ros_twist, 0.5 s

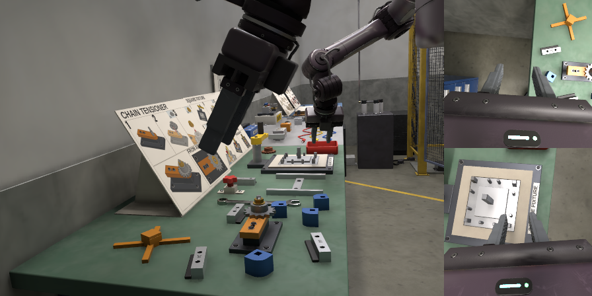R 340 -470 102, 13 -56 -82, -98 -20 -2, 35. L 413 350 252, 50 0 -87, 0 -100 0, 48. Base. Camera 275 752 319, 31 -93 -18, -95 -30 -8

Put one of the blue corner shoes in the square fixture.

right_twist: {linear: {x: -0.007, y: 0.249, z: 0.010}, angular: {x: 0.41, y: -0.05, z: 1.13}}
right_gripper: {position: 0.040}
left_twist: {linear: {x: -0.001, y: 0.001, z: 0.000}, angular: {x: 0.00, y: 0.00, z: 0.00}}
left_gripper: {position: 0.048}
cmd_vel: {linear: {x: 0.000, y: 0.000}, angular: {z: 0.000}}
